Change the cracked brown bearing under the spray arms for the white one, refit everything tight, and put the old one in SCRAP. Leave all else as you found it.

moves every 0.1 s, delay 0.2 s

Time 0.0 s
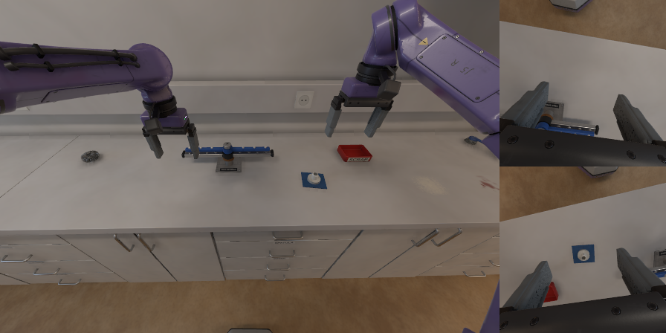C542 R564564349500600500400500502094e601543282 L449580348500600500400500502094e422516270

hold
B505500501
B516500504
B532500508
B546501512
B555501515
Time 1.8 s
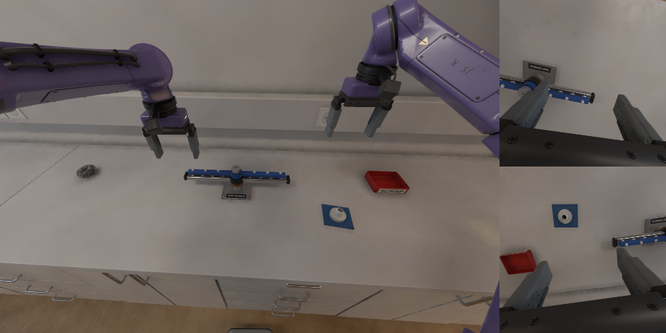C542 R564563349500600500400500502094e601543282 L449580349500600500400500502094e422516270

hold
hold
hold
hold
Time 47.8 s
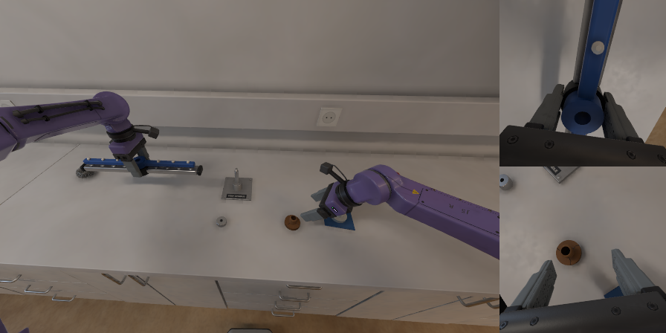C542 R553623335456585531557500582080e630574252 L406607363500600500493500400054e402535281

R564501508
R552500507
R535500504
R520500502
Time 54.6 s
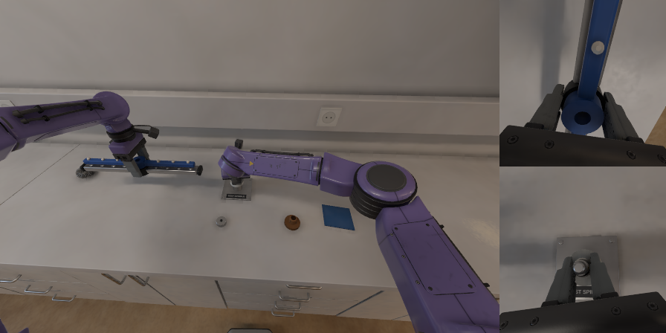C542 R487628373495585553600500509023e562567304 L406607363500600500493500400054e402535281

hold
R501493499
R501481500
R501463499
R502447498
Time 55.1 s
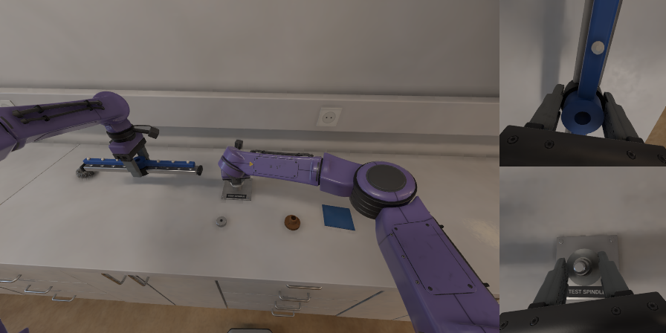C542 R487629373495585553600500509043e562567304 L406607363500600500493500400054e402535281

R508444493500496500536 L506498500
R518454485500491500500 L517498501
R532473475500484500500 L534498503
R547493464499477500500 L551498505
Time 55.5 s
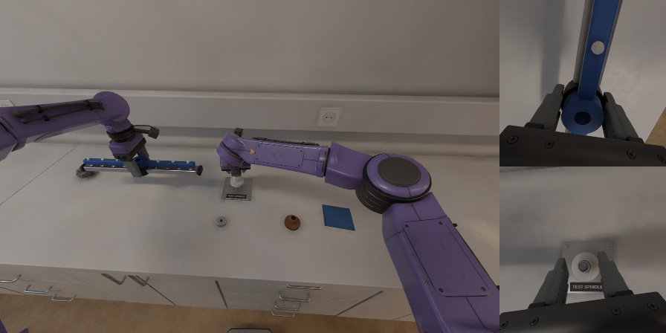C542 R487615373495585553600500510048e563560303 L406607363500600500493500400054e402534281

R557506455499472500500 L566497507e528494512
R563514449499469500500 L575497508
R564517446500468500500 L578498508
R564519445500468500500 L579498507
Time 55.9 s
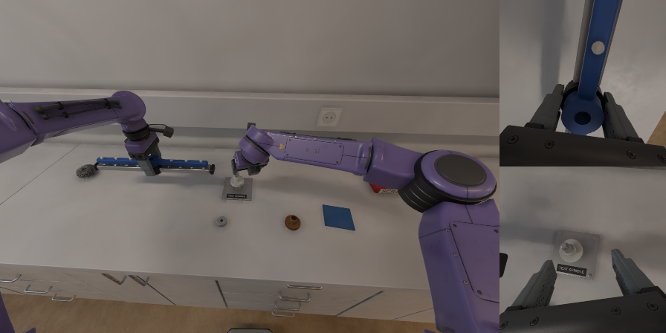C542 R502610361482585550594500534079e591558295 L422607365500600499494499400054e411532285

R563519445499468500500 L579499507e543502517
R561518446499469500500 L580498508e544506516
R554516452499472500500 L581499508e546511517
R543513462499478500500 L580498508
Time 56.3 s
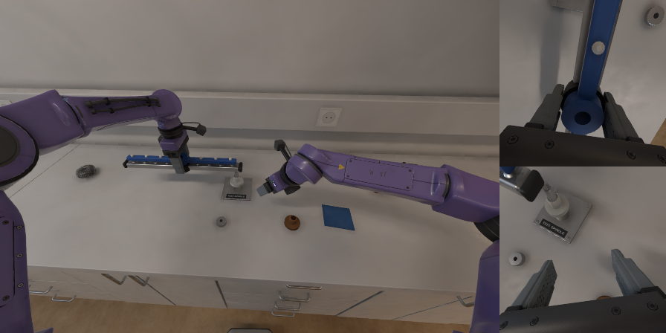C542 R519615347468585543579499561079e611563283 L444607367499600499494499400054e421532289

R529509474500484500500 L577499508
R516505485 L571499508
R507503493 L559503506
R502502498499499500500 L543509504
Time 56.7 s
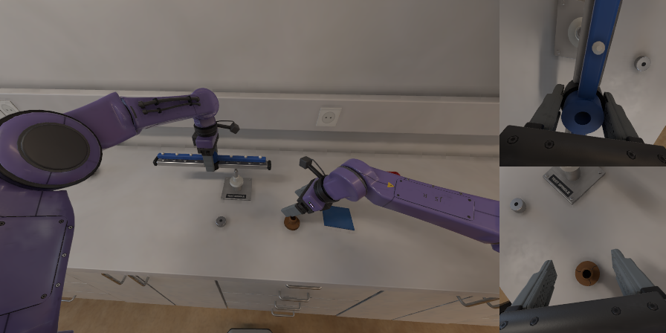C542 R534619334458585533560500580079e624569266 L469607370499600499494499400054e436536294

R500501499 L526511502
L512509501501500499500
L504505501
hold
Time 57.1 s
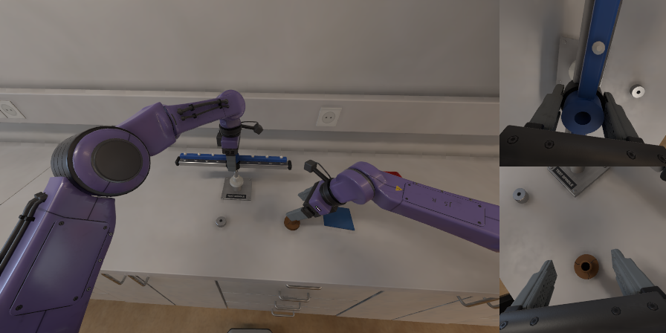C542 R536620332456585531557500582079e626570263 L486610371500600499493499400054e449543297

hold
hold
hold
hold
L499498499
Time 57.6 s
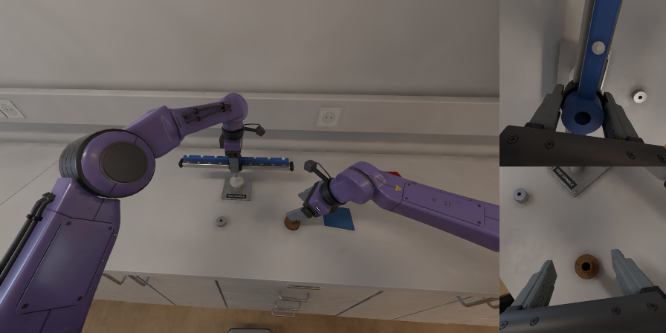C542 R536620332456585530557500582079e626570263 L487611372500600500493500400054e449543297

hold
L499498499
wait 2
L499508500
L500517500
L500527500
L500531500e498512506
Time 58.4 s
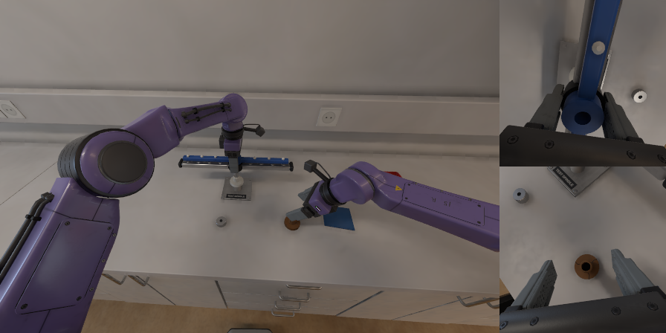C542 R536620332456585530557500582079e626570263 L486612372500600500493500400054e449543297

L500531499
L500529499
L500525499
L500520499
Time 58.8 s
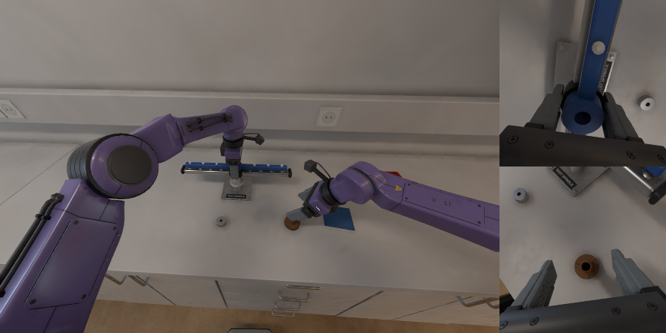C542 R536619332456585530557500582079e626570263 L486622372500600500493500400054e448547299

L500513499
hold
hold
hold
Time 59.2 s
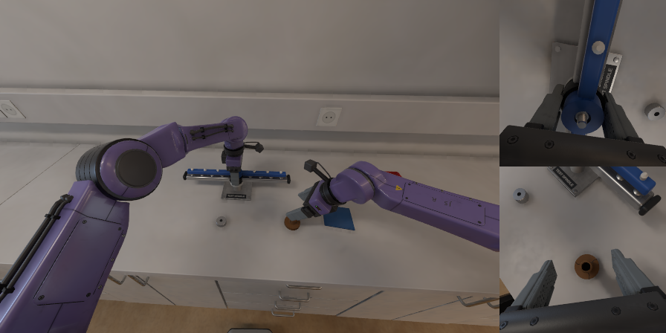C542 R536619332457585530557500582079e626570263 L486629372500600500493500400054e449549300

L500501499500500500522
hold
hold
hold
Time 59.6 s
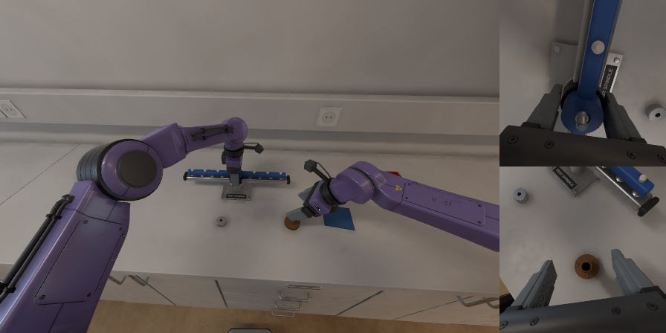C542 R536619332456585531557500582079e626570263 L486629372500600500493500400073e449549301

L500498500
L500489500
L500476500
L500459500
L499447498
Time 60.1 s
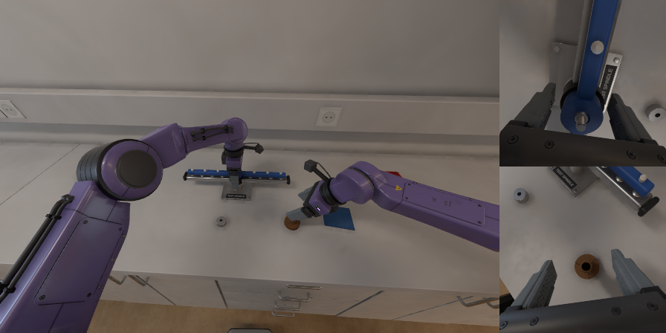C542 R536619332456585530557500582079e626570263 L486628372500600500493500400076e449548300

L497448492500503500500
L494457483500507500500
L489475466499514500500e474462479
L484489450499520500500e463457473
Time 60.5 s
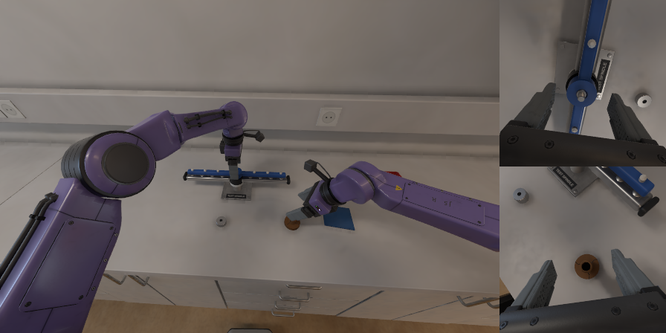C542 R536619332456585531557500582079e626570263 L486615371500600501493501400076e448543298

L481500437499525500500e456457468
L478506429500528500500e453461465
L479514429500530500500e454471467
L480523433499531500500e458482474
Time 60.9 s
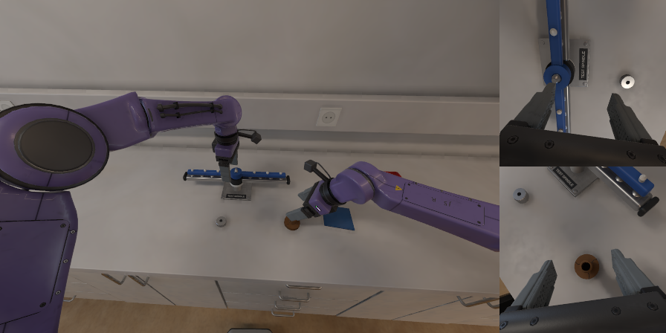C542 R536620332456585530557500582079e626570263 L481609356500600500471500404076e435527287

L485538447499530500500e468497489
L489550463499528500500e479508504
L494554480499524500500e490516514
L497548491499519500500e497518518
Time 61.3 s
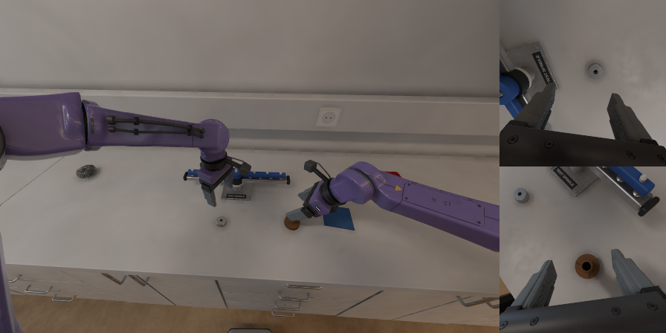C542 R536619332456585531557500582079e626570264 L476615338500600501445501416076e425523282

L499534497499512500500e500514514
L500519498500506500500e501509509
L500508499
hold
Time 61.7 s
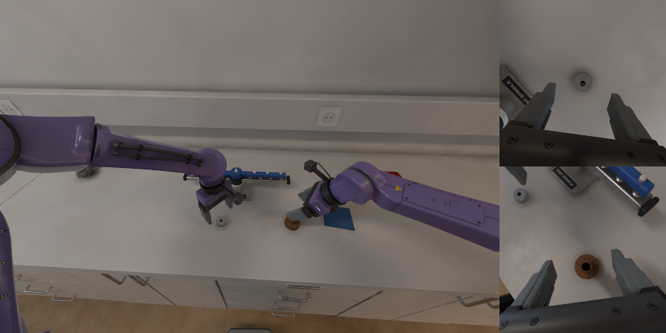C542 R536620332456585530557500582079e626570263 L474631332500600500427500432076e423529286

hold
hold
hold
hold
L500510499500500500478
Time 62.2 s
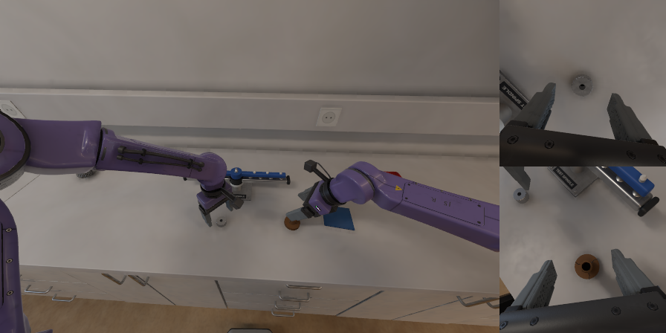C542 R536620332456585531557500582079e626570263 L474633332500600500426500433076e423529287

L500520499
L500528499
L500529500
L500522500
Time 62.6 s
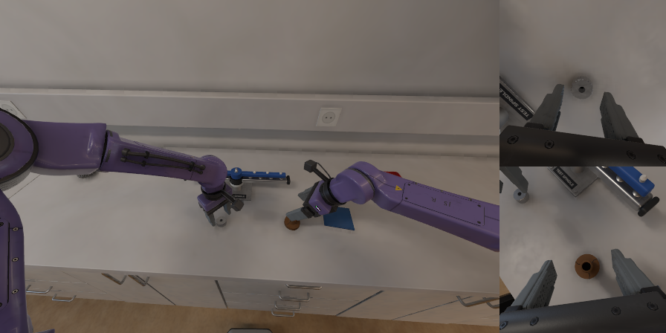C542 R536619332457585531557500582079e626570264 L474637332500600500426500433054e424531289

L500513500
hold
L500502499
hold
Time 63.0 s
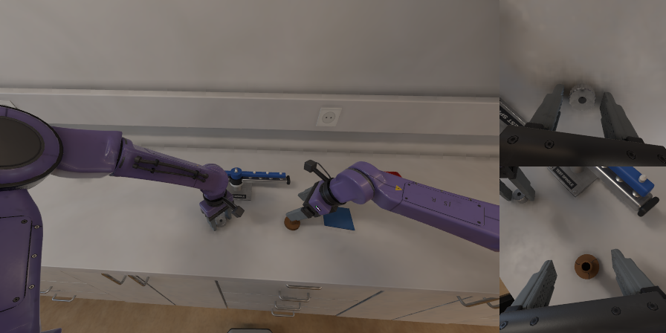C542 R536619332457585531557500582079e626570263 L474643332500600500426500433054e426533291

hold
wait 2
L500500500500500500460
L500500500500500500460
L500500500500500500461
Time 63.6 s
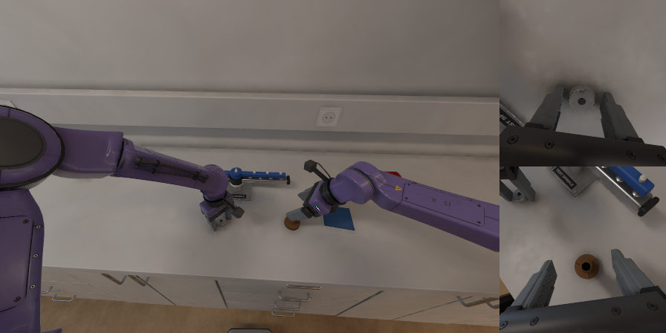C542 R536619332456585531557500582079e626570264 L474643332500600500426500433053e426533291

hold
L500494500500498500500
L500483500500494500500e495493493
L500466500500489500500e494484485
L500448500500482500500e493476476
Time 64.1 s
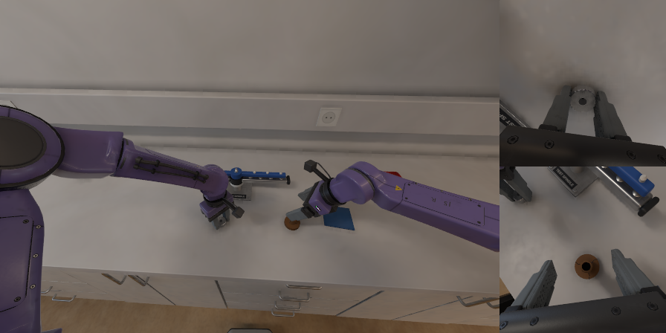C542 R536619332457585531557500582079e626570263 L474643332500600500426500433035e426533291

L501435504500475500500e498472472
L503429510500468500500e505473472
L508435524500462500500e517480482
L513449542499455500500e531493498
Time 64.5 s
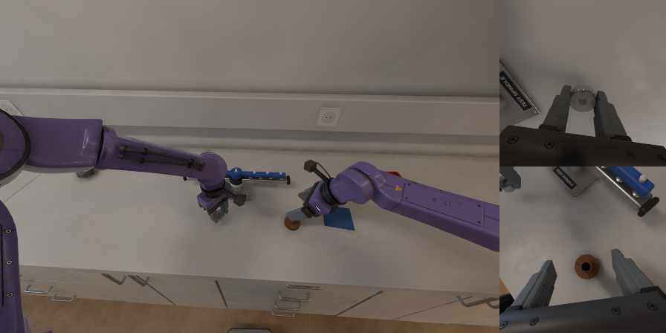C542 R536619332456585530557500582079e626570263 L474629332500600500439500421035e425526284

L518466558499451500500e543508515
L522481569500449500500e550523527
L523490572501451500500e551534533
L523495570501453500500e548545535
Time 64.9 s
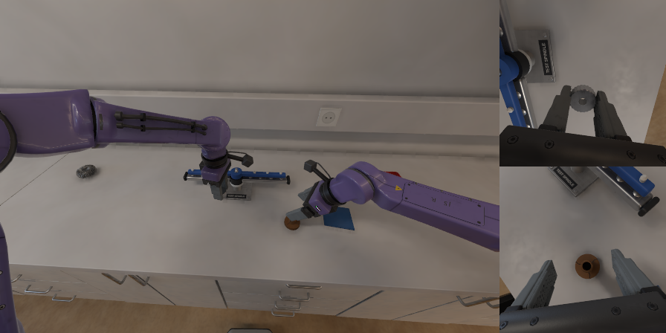C542 R536619332457585531557500582079e626570264 L478611346500600499487499401035e436524284

L519500559501461500500
L515508543501471500500
L509512526502482500500
L504511513
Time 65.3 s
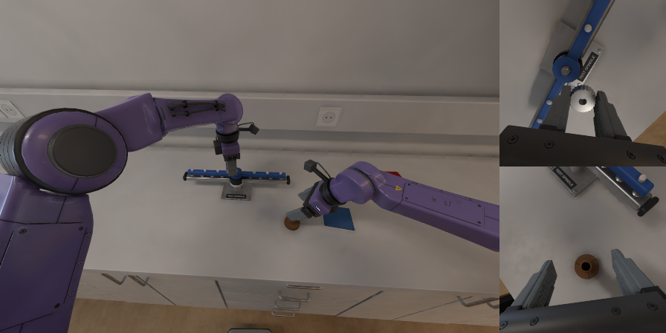C542 R536619332457585531557500582079e626570263 L485609367500600499536499407035e450538294

L501507505501496500500
hold
hold
L500501500
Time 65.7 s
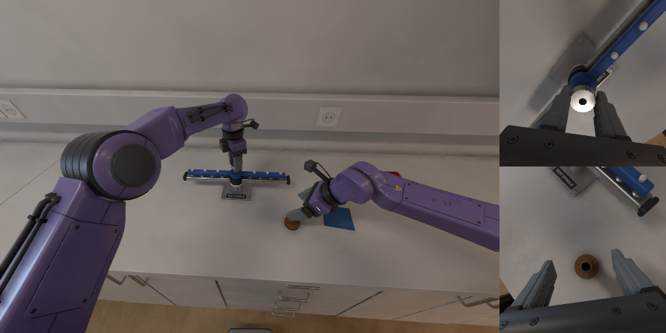C542 R536619332457585531557500582079e626570263 L487612372500600500547500412035e452543297

hold
hold
L500503500
L500506500
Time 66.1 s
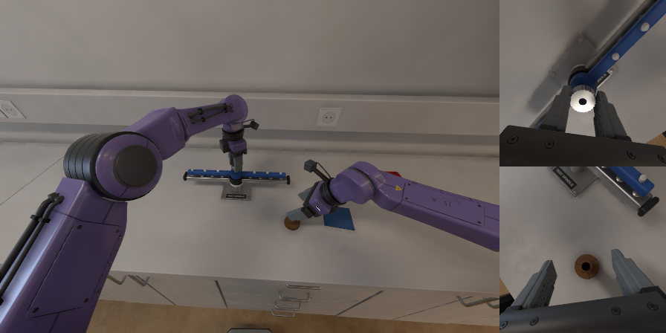C542 R536619332456585531557500582079e626570263 L487613372500600500547500412035e452543297

L500509500
L500510500
hold
hold
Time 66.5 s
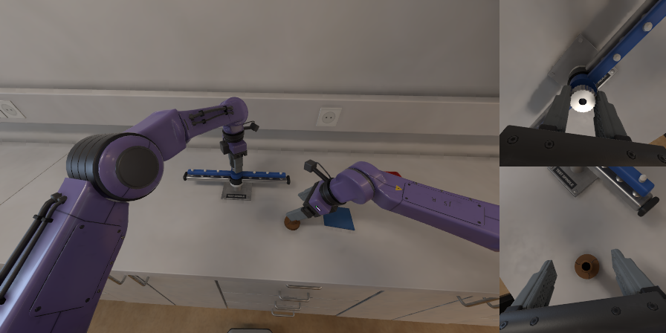C542 R536619332456585531557500582079e626570263 L487615372500600500547500412035e452543297

hold
hold
L500501500500524500500
L500501500500549500500
L500501500500570500500
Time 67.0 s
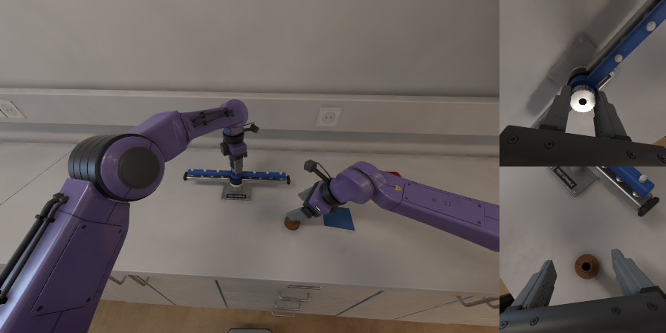C542 R536619332457585531557500582079e626570264 L487616372500600500546500411035e452544297

L500501500500577500500e484506506
L500501500500580500500
L499501500500580500500
L499501500500581499500
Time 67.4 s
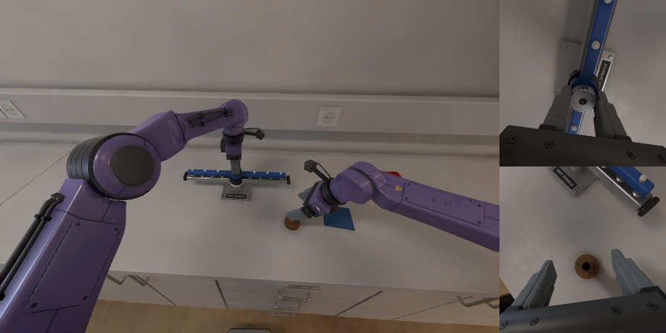C542 R536619332456585531557500582079e626570264 L487616372500600500477500403035e448546299

L499501500500581500500e485510506
L499501500500581500500
L499501500500580500500
L499501500499580500500
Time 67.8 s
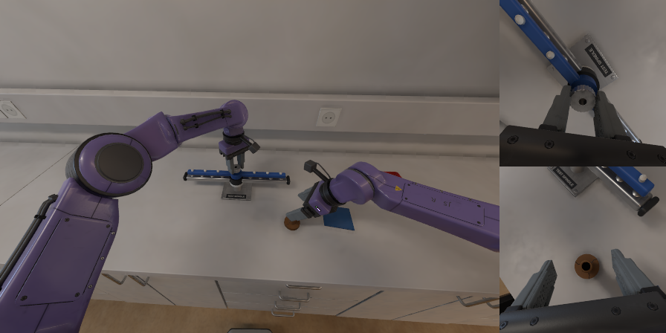C542 R536620332456585531557500582079e626570264 L487616372500600500410500456035e444548301

L499501500499580500500e488514506
L499501500499581500500
L499501500500581500500
L499501500500581500500
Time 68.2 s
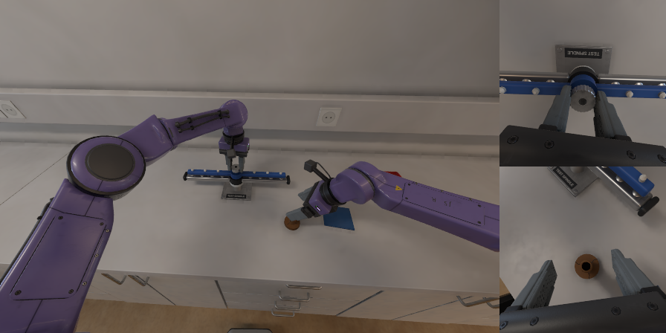C542 R536619332456585531557500582079e626570264 L487616372500600500409500542035e440552303

L499501500500580500500e490515505
L499500500500580500500
L499500500500580500500
L499500500500580500500
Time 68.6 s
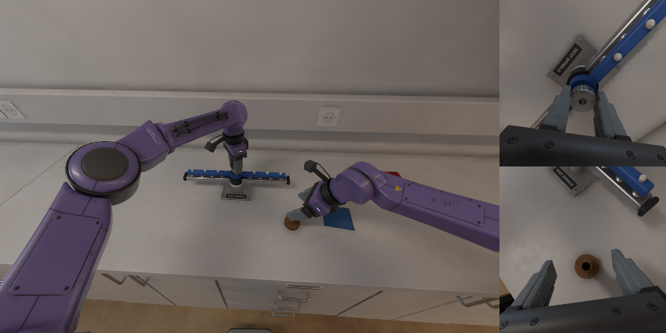C542 R536620332456585531557500582079e626570264 L487616372500600500475500597035e438556304

L499500500500581500500e494515504
L499500500500581500500
L499500500500581500500
L499500500500580500500e495517503
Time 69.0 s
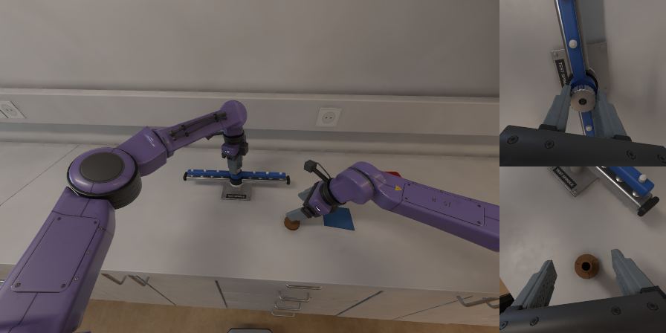C542 R536620332456585531557500582079e626570263 L487616372500600500549500587035e436559305

L499500500500580500500
L499500500500580500500
L499500500500580500500
L499500500500581500500e499514502
